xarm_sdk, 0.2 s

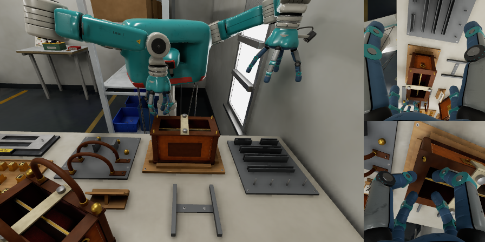R 408 -162 1019, 4 -4 -100, 75 67 0, 34, tips 0 -23 123, 24 0 123, 0 24 123, -23 0 123. L 549 173 1160, 0 0 -100, 84 54 0, 126, tips 0 72 124, 73 0 123, 0 -73 124, -73 0 123. Base. Camera 928 -299 1306, -78 34 -53, 39 92 3
right.set_servo_cartesian([408.0, -162.4, 1018.6, 180.0, 3.2, 131.7])
right.set_gripper_position(227)
right.move_thumb(0.0, -23.5, 122.9)
right.move_index(23.7, 0.0, 123.2)
right.move_middle(0.0, 23.7, 122.7)
right.move_ring(-23.4, 0.0, 122.9)
left.set_servo_cartesian([548.6, 173.1, 1160.0, 180.0, 0.2, 122.4])
left.set_gripper_position(850)
left.move_thumb(0.0, 72.4, 123.6)
left.move_index(72.6, 0.0, 123.0)
left.move_middle(0.0, -72.6, 123.5)
left.move_ring(-73.0, 0.0, 122.9)
base.move(0.0, 0.0, 0.0)

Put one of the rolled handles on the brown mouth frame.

right.set_servo_cartesian([402.4, -211.9, 1010.0, 180.1, 2.7, 127.6])
right.set_gripper_position(229)
right.move_thumb(0.0, -23.6, 122.9)
right.move_index(23.9, 0.0, 123.1)
right.move_middle(0.0, 23.8, 122.6)
right.move_ring(-23.6, 0.0, 122.9)
left.set_servo_cartesian([548.6, 173.1, 1159.9, 180.0, 0.1, 122.4])
left.move_thumb(0.0, 72.5, 123.6)
left.move_index(72.3, 0.0, 123.8)
left.move_middle(0.0, -72.2, 123.7)
left.move_ring(-72.3, 0.0, 123.2)
base.move(-0.2, 0.0, 0.0)
